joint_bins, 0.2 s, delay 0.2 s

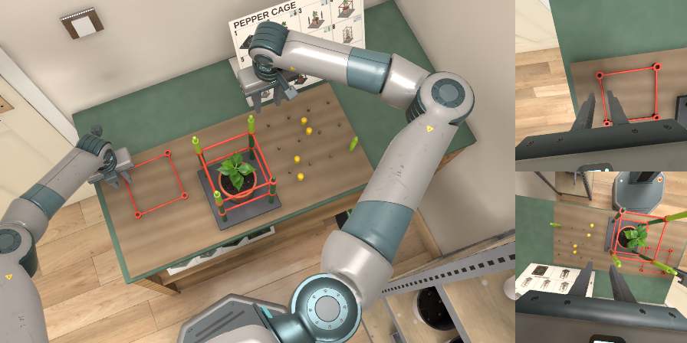R joints 89 69 -91 109 -91 89 50, 539 -439 356, 0 0 -100, 18 98 0, 41. L joints 73 -1 -116 51 92 -60 47, 674 -20 62, 0 0 -100, -16 -99 0, 30. Torso joints 911. Base. Camera 114 -140 1428, 26 -16 -95, -54 -84 0

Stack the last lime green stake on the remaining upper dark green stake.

118 141 126 123 124 116 111 81 128 128 128 128 128 128 128 59 128 128 128 128
